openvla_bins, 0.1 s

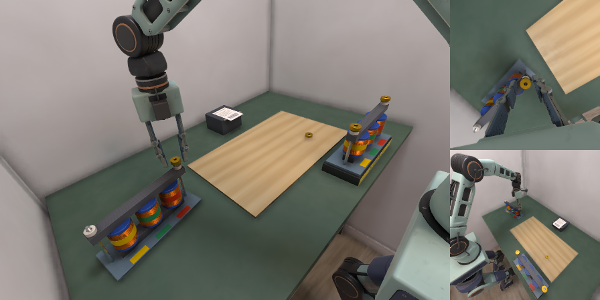R -133 15 556, 9 81 58, 92 -29 26, 40. Base. Camera 1276, -9 -82 -57

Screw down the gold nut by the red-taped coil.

128 128 128 124 95 106 74 128 128 128
